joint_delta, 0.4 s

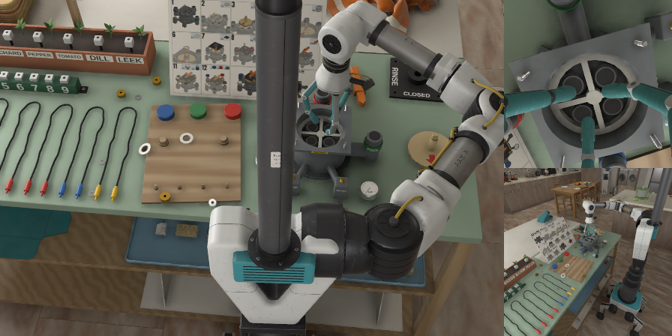R joints 90 42 -79 98 -90 98 104, 522 -124 122, -2 4 -100, -66 75 4, 34, tips 0 -22 199, 21 12 199, -21 12 199. Torso joints 292. Base. Camera -519 -12 1411, 57 4 -82, 4 -100 -2

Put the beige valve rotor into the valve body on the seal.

R520609525503515538397497t500500500i498499500m502499500 B500500500
